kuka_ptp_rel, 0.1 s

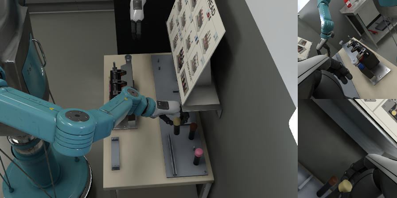R joints 100 35 -122 99 17 -54 107, 624 -179 137, 36 0 -93, 93 -2 36, 21, tips 15 28 124, 23 63 125, 6 64 125. L joints 105 50 -105 83 130 -65 -68, 508 226 218, 0 0 -100, 0 100 0, 42, tips 15 -18 124, 24 -75 126, 7 -75 125. Torso joints 324. Base. Camera 447 -846 1075, 7 64 -77, 100 -9 2

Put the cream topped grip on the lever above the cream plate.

R: PTP_REL {A1 0.82, A2 -0.95, A3 0.95, A4 3.54, A5 1.56, A6 -4.33, A7 0.21}
R: GRIP(5.6)
L: GRIP(42.0)
